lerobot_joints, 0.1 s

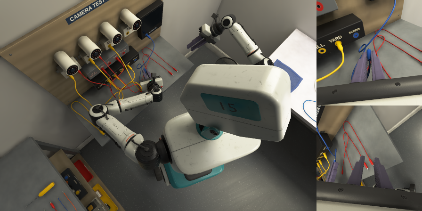R joints 74 45 -58 74 98 -82 -135, 597 -210 157, 19 54 -82, -28 -77 -58, 26. L joints 70 34 -97 118 5 -82 -86, 563 102 78, 87 -2 -49, -3 -100 -1, 11. Torso joints 342. Base. Camera 2 248 1038, 31 -15 -94, -32 -95 4
{"right_j1.pos": 73.8, "right_j2.pos": 44.8, "right_j3.pos": -57.7, "right_j4.pos": 74.0, "right_j5.pos": 98.1, "right_j6.pos": -81.6, "right_j7.pos": -135.2, "right_grip.pos": 20, "left_j1.pos": 70.5, "left_j2.pos": 34.4, "left_j3.pos": -97.4, "left_j4.pos": 118.1, "left_j5.pos": 5.2, "left_j6.pos": -81.8, "left_j7.pos": -85.8, "left_grip.pos": 8, "t1.pos": 341.6, "forward.pos": 0.0, "left.pos": 0.0, "turn_left.pos": 0.0}

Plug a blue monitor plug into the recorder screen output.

{"right_j1.pos": 73.8, "right_j2.pos": 44.8, "right_j3.pos": -57.7, "right_j4.pos": 73.9, "right_j5.pos": 98.1, "right_j6.pos": -81.6, "right_j7.pos": -135.2, "right_grip.pos": 20, "left_j1.pos": 71.2, "left_j2.pos": 37.0, "left_j3.pos": -97.4, "left_j4.pos": 119.4, "left_j5.pos": 6.7, "left_j6.pos": -77.8, "left_j7.pos": -87.3, "left_grip.pos": 0, "t1.pos": 341.6, "forward.pos": 0.0, "left.pos": 0.0, "turn_left.pos": 0.0}
